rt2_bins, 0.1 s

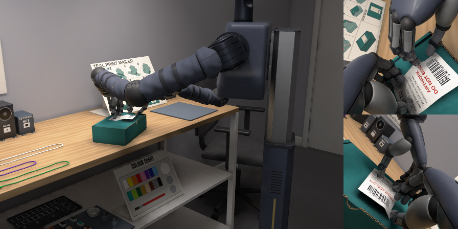R 526 -65 953, 48 -1 -88, 87 13 47, 17, tips 15 31 124, 21 63 126, 5 63 125, -12 63 122, -28 66 109. L 593 -29 947, 1 -1 -100, 2 100 -1, 29, tips 17 -26 123, 21 -71 125, 4 -70 124, -13 -73 122, -27 -75 109. Base. Camera -121 1450 1418, 28 -92 -28, -96 -29 -1

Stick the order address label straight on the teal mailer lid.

0 127 127 131 128 124 126 205 129 127 128 128 128 128 128 128 128 128 128 128 128 128 128 128 128 128 128 128 128 166 128 128 128 128 128 128 128 128 128 128 128 128 128 128 128 128 128 128
